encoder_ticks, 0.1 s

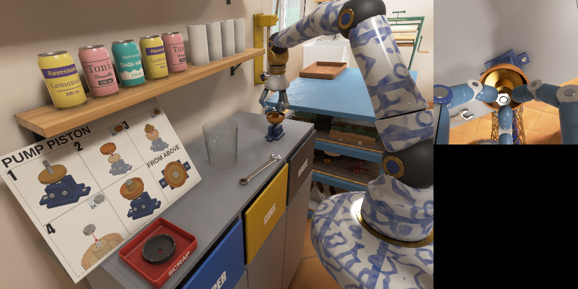R joints 33 31 7 79 -4 69 117, 521 -251 113, 1 -1 -100, -79 -61 0, 19, tips 0 -19 132, 15 8 132, -15 8 132. Torso joints 511. Base. Camera 61 588 485, 61 -64 -48, -75 -66 -8
2423,2403,2125,2946,2005,2836,3374,19,0,-19,132,15,8,132,-15,8,132,511,0,0,2048

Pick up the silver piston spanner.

2423,2403,2125,2946,2005,2836,3374,28,0,-22,133,19,11,133,-19,11,132,511,0,0,2048
